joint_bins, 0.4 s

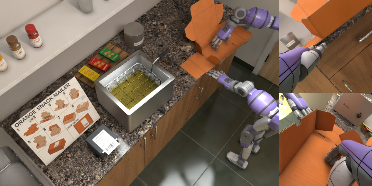R joints 51 16 -39 70 66 -75 -55, 497 -31 927, 2 1 -100, 15 99 1, 81, tips 15 -1 124, 21 95 125, 4 95 125, -13 96 121. L joints -16 13 -3 118 12 -38 -2, 346 184 849, 30 -4 -95, -94 16 -30, 28, tips 56 -104 74, 26 -143 97, 5 -151 104, -17 -145 97. Torso joints 535. Base. Camera 24 1225 2234, 38 -40 -83, -73 -68 -1

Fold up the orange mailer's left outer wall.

129 128 128 129 128 127 129 215 127 128 128 128 128 128 128 128 127 128 128 128 144 192 124 133 198 117 116 77 128 128 128 128 128 128 128 127 128 129 129 130 127 128 128 128
